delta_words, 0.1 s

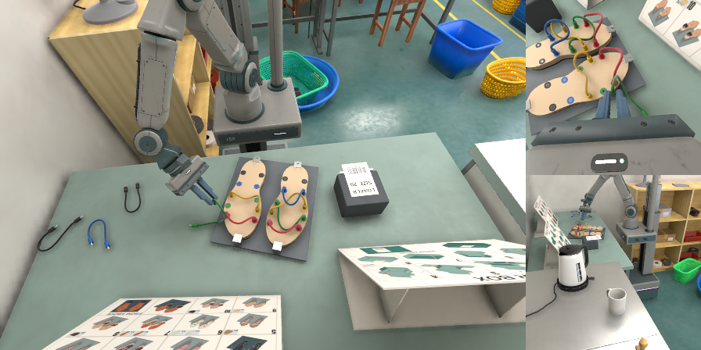R -196 627 359, 53 77 -35, -54 0 -84, 10. Camera 1516, -6 82 57, 100 8 0

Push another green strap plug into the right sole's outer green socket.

R right 20 down 10 away 7 tipnear 1 tipright 3 close 10
